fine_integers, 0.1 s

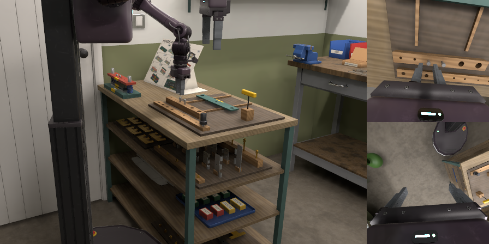R 337 -373 1234, 0 0 -100, 0 100 0, 110. L 373 340 912, 0 0 -100, 37 -93 -1, 26. Base. Camera 80 -1381 1361, 17 93 -33, 98 -17 1
33725,-37296,123445,68,-31413,-73,10964,37337,33975,91234,-30816,-5846,41,2564,0,0,0

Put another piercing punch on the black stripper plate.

33672,-37259,123469,67,-31416,-56,10964,37463,33778,91202,-30862,-5601,51,2564,2,3,-1
